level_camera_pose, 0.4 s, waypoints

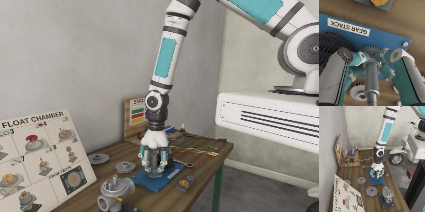R -2 353 658, 0 100 0, -95 0 -31, 31, tips 0 -22 146, 21 -6 146, 13 19 146, -15 20 147, -23 -7 146. Base. Camera 400, 1 18 98, 100 -4 0
R499588415500600500405500469031t500500500i500500500m500500500r500500500l500500500 B500500500

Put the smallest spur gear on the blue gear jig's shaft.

R499589415500600500405500469036t500497500i503499500m502503500r498503500l496499500
